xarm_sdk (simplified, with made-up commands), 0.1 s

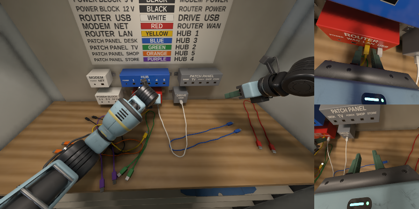R 569 -314 210, 67 20 -72, 28 -96 -1, 34. L 691 37 71, 69 -1 -72, 1 -100 3, 26. Base. Head 0 40. Camera 185 0 481, 76 0 -64, 0 -100 0
right.set_servo_cartesian([569.2, -314.2, 209.9, -179.6, -44.1, 16.1])
right.set_gripper_position(261)
left.set_servo_cartesian([691.3, 37.2, 71.3, 177.6, -43.8, 2.5])
left.set_gripper_position(200)
base.move(0.0, 0.0, 0.0)
head.move(0.0, 40.1)

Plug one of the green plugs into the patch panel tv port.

right.set_servo_cartesian([549.0, -272.1, 194.1, -179.8, -37.2, 29.8])
left.set_servo_cartesian([690.8, 37.2, 71.7, 177.6, -43.8, 2.5])
